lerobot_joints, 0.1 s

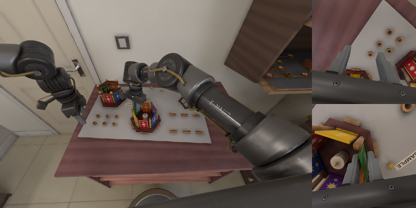R joints 93 -19 -141 41 -46 48 -152, 606 39 89, -13 11 -98, 66 75 0, 16. L joints 111 36 -117 111 -71 11 83, 498 271 205, 0 0 -100, 98 19 -1, 50. Torso joints 831. Base. Camera 128 -11 663, 65 -10 -75, -15 -99 0
{"right_j1.pos": 92.6, "right_j2.pos": -19.2, "right_j3.pos": -141.1, "right_j4.pos": 40.7, "right_j5.pos": -46.4, "right_j6.pos": 47.9, "right_j7.pos": -152.5, "right_grip.pos": 14, "left_j1.pos": 111.4, "left_j2.pos": 36.2, "left_j3.pos": -117.3, "left_j4.pos": 110.7, "left_j5.pos": -70.7, "left_j6.pos": 11.3, "left_j7.pos": 83.1, "left_grip.pos": 46, "t1.pos": 831.2, "forward.pos": 0.0, "left.pos": 0.0, "turn_left.pos": 0.0}

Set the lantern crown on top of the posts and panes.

{"right_j1.pos": 93.6, "right_j2.pos": -18.7, "right_j3.pos": -140.5, "right_j4.pos": 41.8, "right_j5.pos": -46.7, "right_j6.pos": 47.7, "right_j7.pos": -152.5, "right_grip.pos": 14, "left_j1.pos": 111.4, "left_j2.pos": 36.2, "left_j3.pos": -117.3, "left_j4.pos": 110.7, "left_j5.pos": -70.7, "left_j6.pos": 11.3, "left_j7.pos": 83.1, "left_grip.pos": 46, "t1.pos": 831.3, "forward.pos": 0.0, "left.pos": 0.0, "turn_left.pos": 0.0}
